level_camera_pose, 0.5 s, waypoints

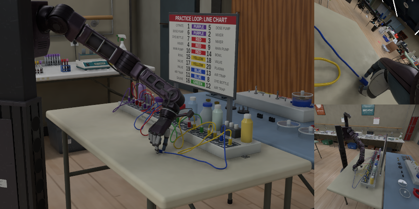R 12 512 1488, -4 100 3, -59 0 -81, 14, tips 12 21 104, 12 58 105, 5 36 62, -8 34 56, -18 33 50. Base. Camera 526, 0 22 97, 100 0 0
R503628622496600503441500419014t500500500i500500500m500500500r500500500l500500500 B500500500

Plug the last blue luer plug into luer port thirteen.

R503628622496600503441500419009t500503500i500496500l501500499
